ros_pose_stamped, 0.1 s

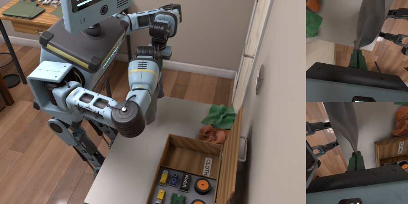R 336 -45 260, -1 1 -100, 100 1 -1, 2. L 337 147 262, 1 -1 -100, -100 -1 -1, 3. Base. Camera 643 -932 1096, -22 69 -69, 96 29 -2
right_pose: {position: {x: 0.3362, y: -0.0454, z: 0.2596}, orientation: {x: -0.705, y: -0.709, z: 0.000, w: 0.005}}
right_gripper: {position: 0.0020}
left_pose: {position: {x: 0.3365, y: 0.1469, z: 0.2619}, orientation: {x: -0.710, y: 0.705, z: -0.007, w: 0.000}}
left_gripper: {position: 0.0028}
base: {forward: 0.0000, left: 0.0000, turn_left: 0.000}

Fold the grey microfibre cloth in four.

right_pose: {position: {x: 0.3365, y: -0.0512, z: 0.2596}, orientation: {x: -0.705, y: -0.709, z: 0.000, w: 0.005}}
right_gripper: {position: 0.0000}
left_pose: {position: {x: 0.3375, y: 0.1515, z: 0.2620}, orientation: {x: -0.710, y: 0.705, z: -0.006, w: 0.000}}
left_gripper: {position: 0.0051}
